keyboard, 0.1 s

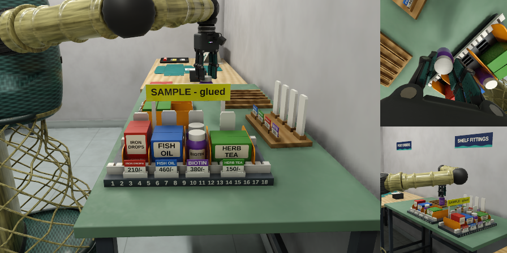R 59 211 1188, 0 100 0, -89 0 -46, 39. Base. Camera 384, 0 33 94, 100 1 0

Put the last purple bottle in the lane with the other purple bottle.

> a14 r9 s5 q8 x2
